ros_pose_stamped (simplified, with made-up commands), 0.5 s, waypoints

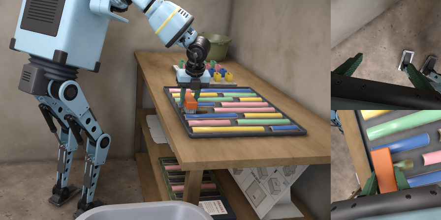R -52 -686 872, 19 18 -96, 68 -73 0, 39. L 142 322 378, 1 0 -100, 1 -100 0, 110. Base. Camera -1014 -1184 1287, 78 48 -39, 55 -83 7
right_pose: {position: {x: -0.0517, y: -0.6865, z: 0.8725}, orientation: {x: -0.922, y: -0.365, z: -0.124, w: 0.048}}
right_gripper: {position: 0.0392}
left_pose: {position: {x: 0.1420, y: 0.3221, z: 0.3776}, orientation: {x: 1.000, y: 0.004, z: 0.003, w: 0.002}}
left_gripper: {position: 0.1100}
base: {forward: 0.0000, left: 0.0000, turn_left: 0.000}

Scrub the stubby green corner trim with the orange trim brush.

right_pose: {position: {x: -0.0335, y: -0.7051, z: 0.8684}, orientation: {x: -0.922, y: -0.366, z: -0.121, w: 0.048}}
right_gripper: {position: 0.0292}
left_pose: {position: {x: 0.1427, y: 0.3216, z: 0.3782}, orientation: {x: 1.000, y: 0.004, z: 0.003, w: 0.001}}
base: {forward: 0.0001, left: -0.0002, turn_left: 0.000}
